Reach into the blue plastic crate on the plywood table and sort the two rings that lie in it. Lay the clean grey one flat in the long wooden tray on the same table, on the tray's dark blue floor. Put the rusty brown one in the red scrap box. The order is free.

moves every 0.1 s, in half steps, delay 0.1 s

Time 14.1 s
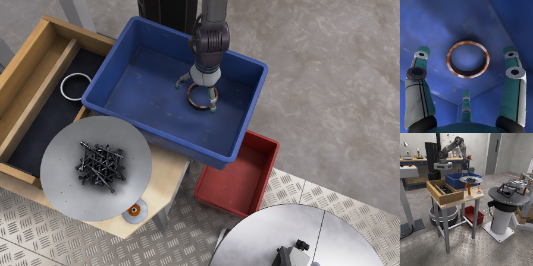C569 R515698357499600500599501489119t500431623i560535623m441534623e510588377

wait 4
R501502497
hold
hold
hold
R503528496t500511500i489494500m510494500
R504548498t500512500
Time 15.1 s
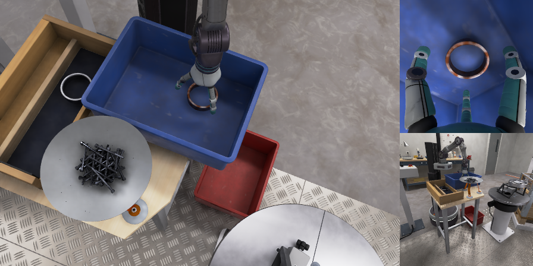C569 R515698357499600500599501489119t500431623i560535623m441534623e510588377

R503544496t500510499m509495499
R501526497t500507499i492496499m509495499
R498512496t500506500i491495500m510494500
R498506496t500505500i491495499m511494500
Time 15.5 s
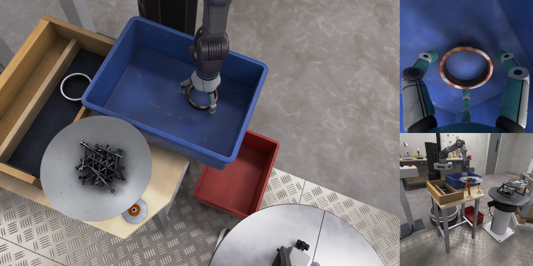C569 R516706357499600500599501489094t500446623i546527624m454526623e512594373

Rt500506500i491495500m505497500
Rt500507500i501501500m499500500
Rt500503500i499500500m501499500
Rt500505500i487493499m514492499
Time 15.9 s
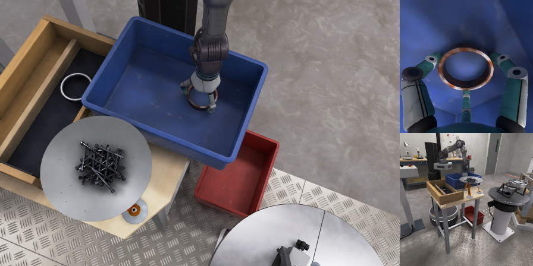C569 R516706357499600500599501489084t500450623i542524623m458524623e512595373

Rt500514499i474485495m526485495
Rt500522498i466481491m534481491
hold
Rt500522498
R499498498m532482491
R499484498
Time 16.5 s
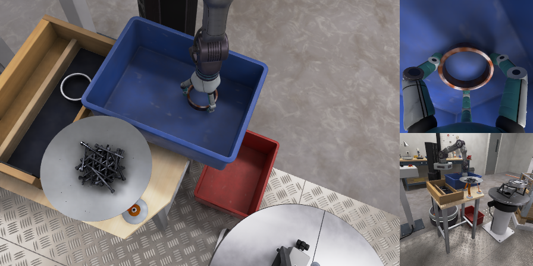C569 R516706357499600500599501489081t500452623i540523623m460523623e512595373

R499464498
R501440497
R504418498
R515408503
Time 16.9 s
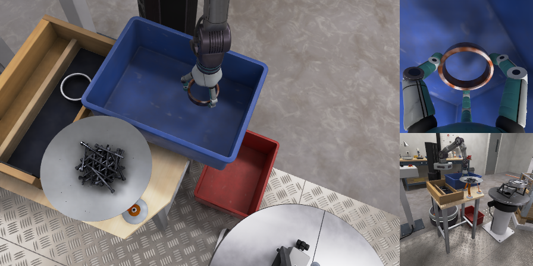C569 R516693357499600499599501489081t500452623i540523623m460523623e511584379

R530408509
R552418515
R568430520
R579444523
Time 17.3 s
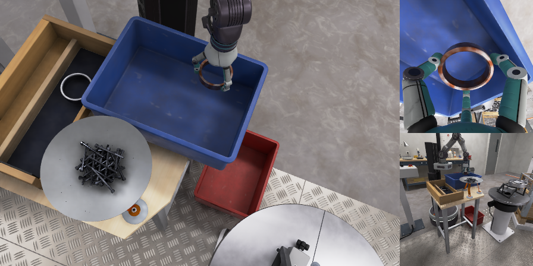C569 R526675361499600499599501489081t500452623i540523623m460523623e515572391

R587456525
R593470529
R596478529
R596486529
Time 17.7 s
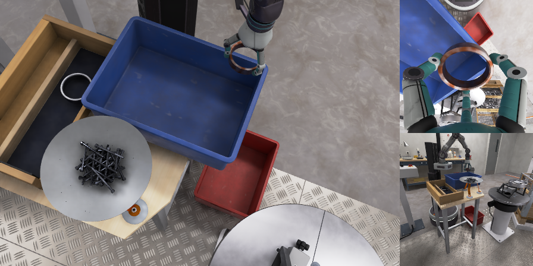C569 R546668368499600499599501489081t500452623i540523623m460523623e524569400

R599492530
R599498530
R599500530
R593500529
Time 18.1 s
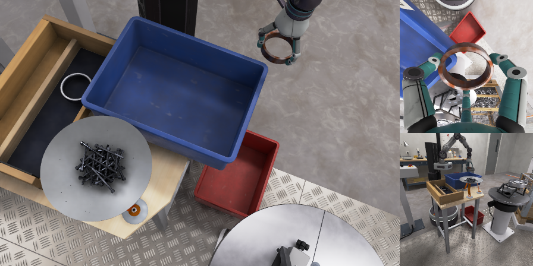C569 R566667375499600500599501489081t500452623i540523623m460523623e535572404

R588500527
R572502522
R553502514
R529502507
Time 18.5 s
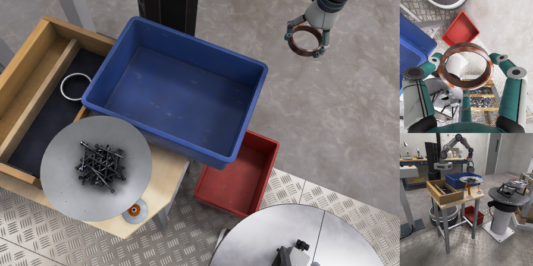C569 R581666380499600499599501489081t500452623i540523623m460523623e542575406

hold
hold
Ri468482491m532483491
Rm532483491
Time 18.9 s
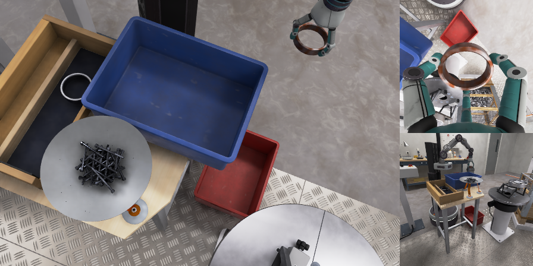C569 R583667381500600499599500489081t500452623i540523623m460523623e544576407

R498504496m532483491
R498510496m532483491e507512505
R498516496i467482491m532483491e507520505
R499522498i467482491m533483491e506528506
R499528498i467482491m533483491e506532506
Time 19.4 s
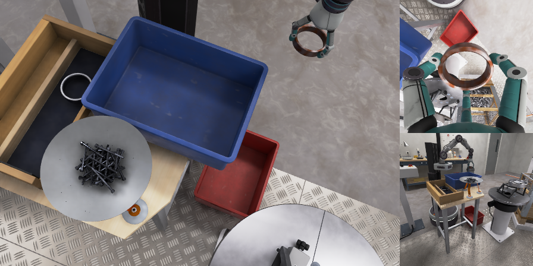C569 R583669380500600499599500489081t500452623i540523623m460523623e544578407

R499536498i467482491m533483491e507538505
R498542496i467482491m533483491e509542504
R498548496i467482491m533483491e509546504
R498550496i467482491m533483491e509548504
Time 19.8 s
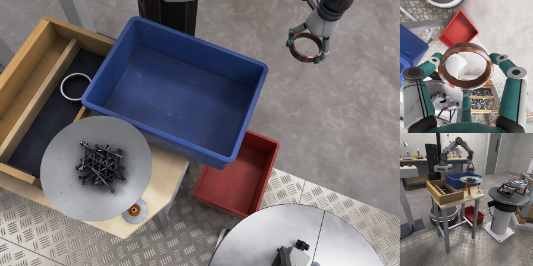C569 R583677380500600499599500489081t500452623i540523623m460523623e544588407

R499548498i467483491m533483491e507548505
R499546498i467483491m533483491e507548505
R499544498i467483491m533483491e507546505
R498542496i467483491m533483491e507544505
